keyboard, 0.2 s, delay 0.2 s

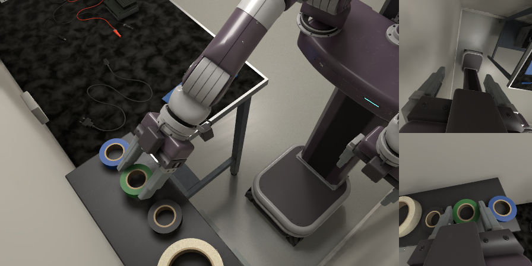R -136 570 235, -59 65 -48, -63 -1 77, 61. L 307 617 248, 0 100 0, -64 0 77, 94. Camera 606, -3 86 50, 100 3 0

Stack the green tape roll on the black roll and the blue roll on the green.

R> r3 x10
